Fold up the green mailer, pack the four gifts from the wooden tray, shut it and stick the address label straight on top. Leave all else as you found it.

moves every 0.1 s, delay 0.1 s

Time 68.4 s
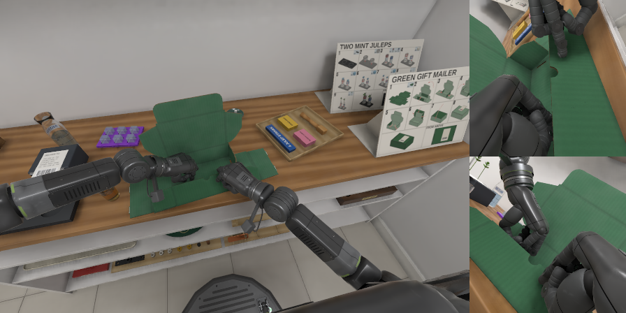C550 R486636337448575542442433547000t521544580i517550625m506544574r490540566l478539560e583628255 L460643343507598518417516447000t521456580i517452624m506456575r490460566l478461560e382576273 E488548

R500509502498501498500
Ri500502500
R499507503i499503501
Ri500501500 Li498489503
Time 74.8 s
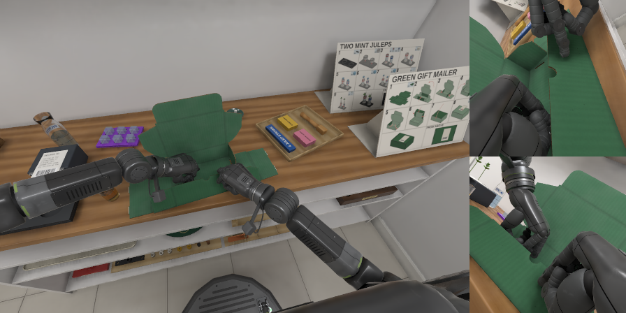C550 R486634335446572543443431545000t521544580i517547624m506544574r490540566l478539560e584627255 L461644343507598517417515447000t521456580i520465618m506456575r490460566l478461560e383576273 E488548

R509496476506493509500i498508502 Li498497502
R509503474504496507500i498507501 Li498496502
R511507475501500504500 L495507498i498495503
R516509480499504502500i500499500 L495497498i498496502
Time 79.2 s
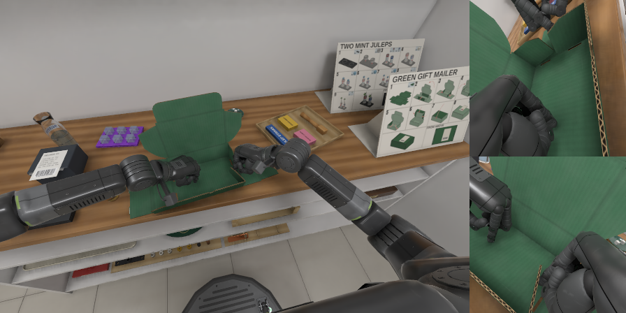C550 R499633345465594495440482578000t521544580i517548624m506544574r490540566l478539560e591614281 L463643341506598517428516433000t521456580i517450625m506456575r490460566l478461560e383580270 E488548

R483500479498498480500
R483501474502500481500 Li499493502
R488501479503500486500i500498499 Li499494502
Ri501497499
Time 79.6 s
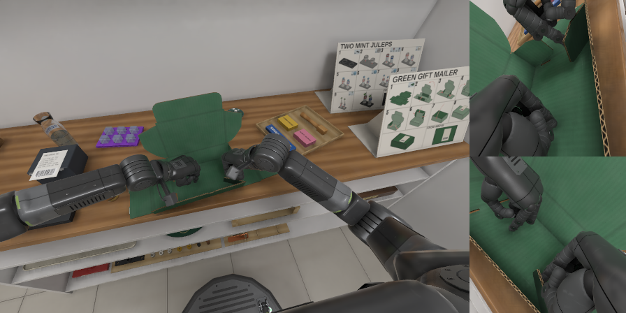C550 R493633336492600494437499577000t521544580i517552626m506544574r490540566l478539560e581614291 L463643341506598517428516433000t521456580i517450625m506456575r490460566l478461560e383580271 E488548

Ri501495499
Ri500498500
Li499495501
Li499495501
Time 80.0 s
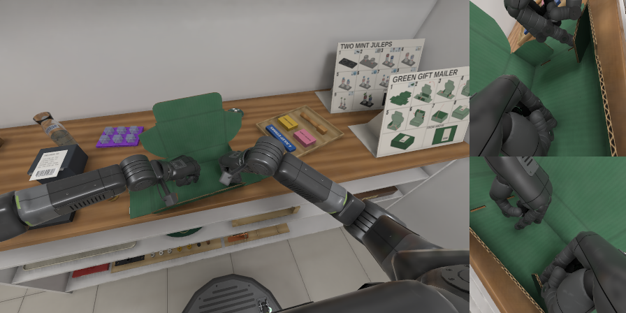C550 R493633335493600495437500577000t521544580i517549625m506544574r490540566l478539560e580614291 L463643341506598517428516433000t521456580i517450625m506456575r490460566l478461560e383580271 E488548

Ri500499500 Li499496501
hold
Li500497501
hold
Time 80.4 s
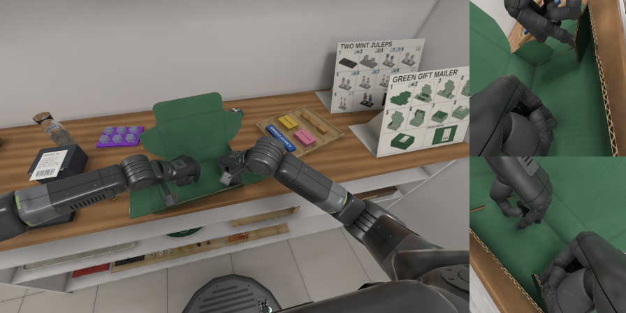C550 R493633335493600494437500577000t521544580i517549625m506544574r490540566l478539560e580614291 L463643341506598517428516433000t521456580i517450625m506456575r490460566l478461560e383580271 E488548

Ri500499500 Li500498501
R501500501
R506498511500500503500i500498499 Li500499500
R514497524499500508500 Li500499500
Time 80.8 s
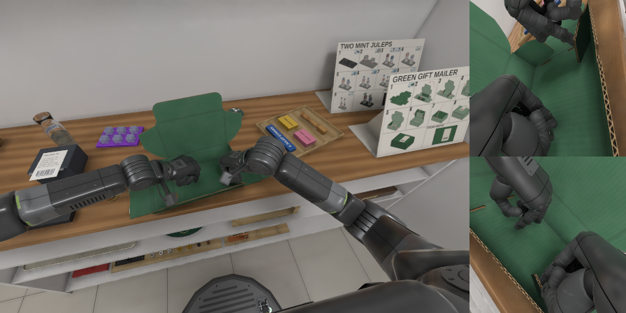C550 R493633336493600494436500577000t521544580i517548625m506544574r490540566l478539560e580614291 L463643341506598517428516433000t521456580i517450625m506456575r490460566l478461560e383580271 E488548

R524496529500502510500 Li500501500
R531498523502504509500
R536498514505505507500 Li501503499
R539499506508505506500
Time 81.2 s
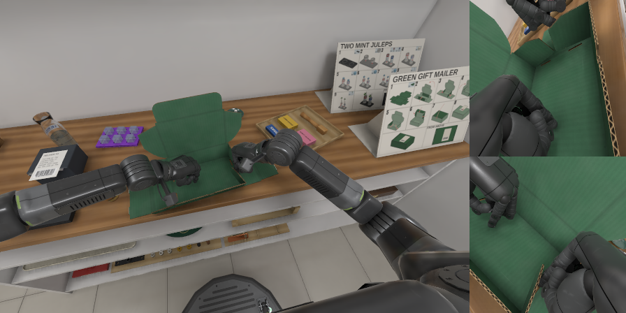C550 R502632345481598496440492579000t521544580i518545624m506544574r490540566l478539560e588611288 L463643341506598517428516433000t521456580i517452625m506456575r490460566l478461560e383580270 E488548

R541498495510502505500
R540497486512499505500 Li500504499
R528496485510497504500
R512498492 Li501505498
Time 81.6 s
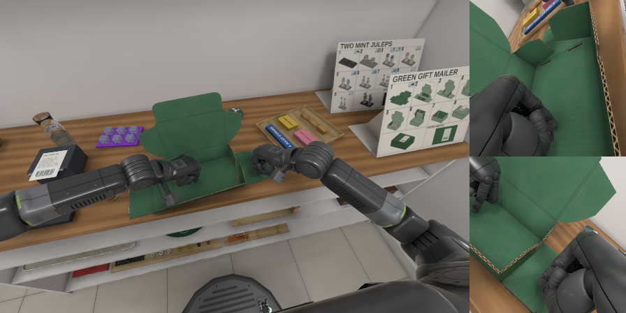C550 R518632343474596510442477578000t521544580i518545624m506544574r490540566l478539560e604607276 L463643341506598517428516433000t521456580i517452624m506456575r490460566l478461560e383580270 E488548

Li501503498
hold
Li500502499
Li500501500
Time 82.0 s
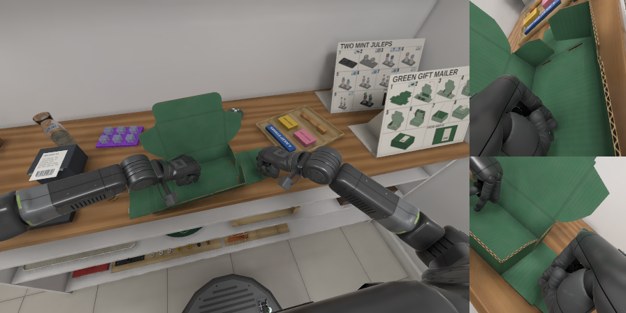C550 R519631342473596512441474577000t521544580i518545624m506544574r490540566l478539560e608605271 L463643341506598517428516433000t521456580i517452624m506456575r490460566l478461560e383580270 E488548

Li501507498
R499499499 Li501504498
R499498499 Li501507497
Li501508497
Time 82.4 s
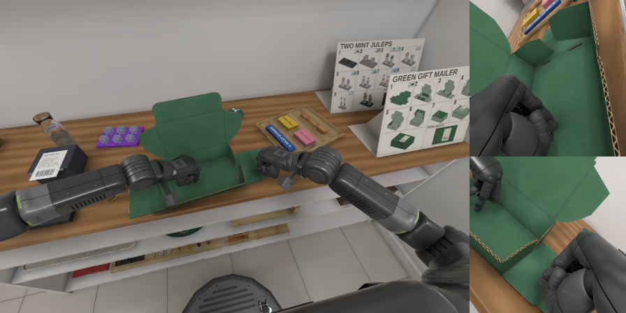C550 R519631342473596512441474577000t521544580i518545624m506544574r490540566l478539560e608605272 L463643341506598517428516433000t521456580i517452624m506456575r490460566l478461560e383580271 E488548

R499499499 Li501506498
Li502508496
Li502510495
R501501496502501501500 Li502510496
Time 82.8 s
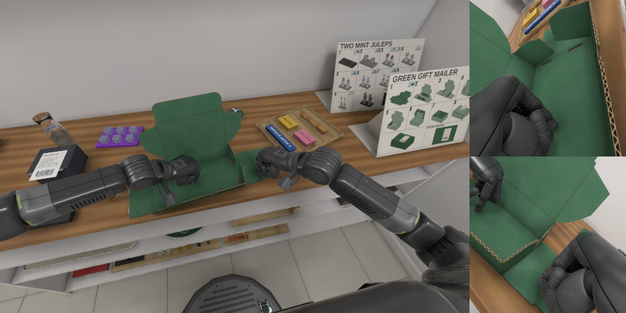C550 R519631342473596512441474577000t521544580i518545624m506544574r490540566l478539560e608605271 L463643341506598517428516433000t521456580i518455623m506456575r490460566l478461560e383580270 E488548

R504504485509501504500
R507507474515501507500 Li501507496
R508508468517501509500
R506507467517501509500 Li500504498
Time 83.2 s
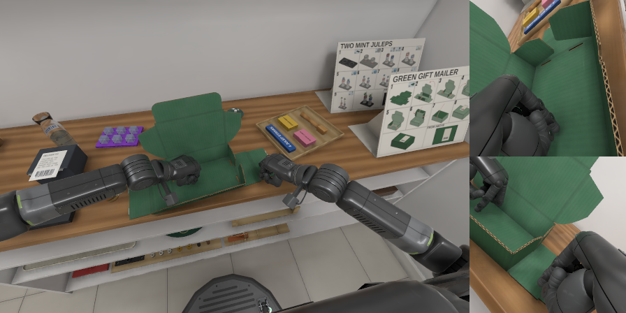C550 R521633336467591525444460573000t521544580i518545624m506544574r490540566l478539560e611606262 L463643341506598517428515433000t521456580i520461621m506456575r490460566l478461560e383580270 E488548

R499507469516501508500
R487508472515501507500
R469508476512501505500 Li500502499
R454508480509501502500 Li501504498
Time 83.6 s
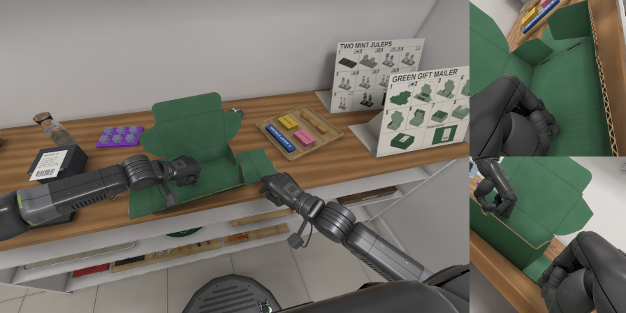C550 R517636324458579545451439562000t521544580i518545624m506544574r490540566l478539560e605613235 L463644341505599516427515433000t521456580i519463620m506456575r490460566l478461560e383580271 E488548

R447506484508501501500 Li500501499
R451502493506500501500
R463495511 Li499500500
R476490526 Li499498501
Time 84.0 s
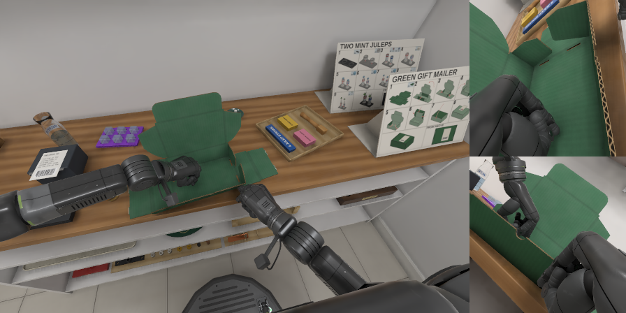C550 R500637321458575551452433557000t521544580i518545624m506544574r490540566l478539560e589624228 L464644341505599516427515433000t521456580i519463620m506456575r490460566l478461560e383580271 E488548

R485489530500500500500
R493492520
R502498500i499504502 Li498497502
R513504483i499505502 Li498496502
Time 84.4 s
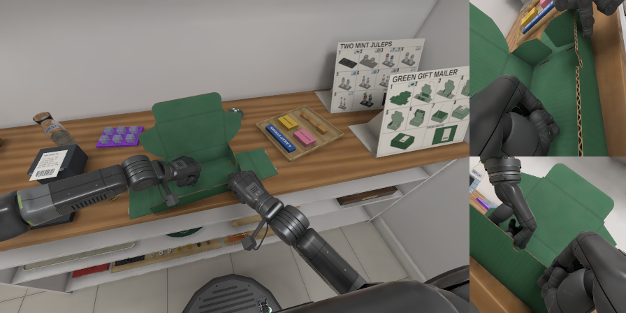C550 R495633329457574551452433557000t521544580i518545623m506544574r490540566l478539560e583628238 L464644340505599516427515433000t521456580i519463619m506456575r490460566l478461560e383580271 E488548

R525505477499501500500i500503501 Li498496502
R534502484497502498500 Li499497501
R539497499495504496500i500499500 Li498496502
R542495512492506494500 Li497495502
